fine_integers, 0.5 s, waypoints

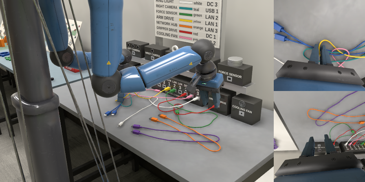R 392 -327 176, 34 7 -94, -22 97 -1, 34. L 389 224 24, -10 10 -99, 71 71 0, 11. Base. Camera -463 -964 654, 58 72 -38, 76 -64 -5
39237,-32727,17633,-3148,27713,487,3384,38903,22444,2398,-11529,-27766,-851,1135,0,0,0

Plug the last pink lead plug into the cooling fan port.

39185,-32709,17563,-3148,27715,487,3384,39056,22315,4398,-11404,-27813,-852,1781,-10,3,-2
